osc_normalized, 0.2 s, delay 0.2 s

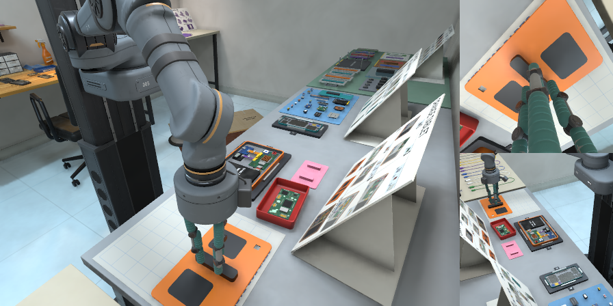R 576 -277 45, 0 1 -100, 0 -100 -1, 33. Base. Camera 800 -539 488, -48 71 -52, 83 55 -2

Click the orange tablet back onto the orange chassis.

[0.002, 0.006, -0.050, -0.001, 0.008, 0.002, 0.25, 0.000, 0.000, 0.000]
